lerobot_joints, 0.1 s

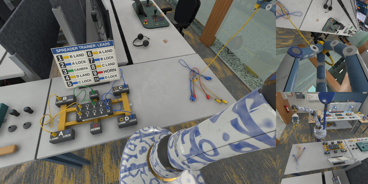R joints 118 13 59 64 34 86 -61, 359 -352 1431, 77 6 -64, 63 4 77, 5, tips 0 -6 144, 12 5 146, -12 4 146. Torso joints 569. Base. Camera 11 134 1584, 56 -13 -81, -23 -97 0
{"j1.pos": 118.1, "j2.pos": 13.2, "j3.pos": 58.8, "j4.pos": 64.0, "j5.pos": 34.0, "j6.pos": 86.0, "j7.pos": -61.3, "grip.pos": 4, "thumb_x.pos": 0.0, "thumb_y.pos": -6.2, "thumb_z.pos": 144.3, "index_x.pos": 11.7, "index_y.pos": 4.6, "index_z.pos": 145.9, "middle_x.pos": -12.0, "middle_y.pos": 4.2, "middle_z.pos": 146.0, "t1.pos": 569.4, "forward.pos": 0.0, "left.pos": 0.0, "turn_left.pos": 0.0}

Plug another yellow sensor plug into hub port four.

{"j1.pos": 118.1, "j2.pos": 13.1, "j3.pos": 58.8, "j4.pos": 64.0, "j5.pos": 34.0, "j6.pos": 86.0, "j7.pos": -61.3, "grip.pos": 0, "thumb_x.pos": 0.0, "thumb_y.pos": 0.6, "thumb_z.pos": 140.7, "index_x.pos": -3.4, "index_y.pos": -1.9, "index_z.pos": 137.7, "middle_x.pos": 3.4, "middle_y.pos": -2.0, "middle_z.pos": 137.7, "t1.pos": 569.5, "forward.pos": -0.1, "left.pos": 0.2, "turn_left.pos": 0.0}
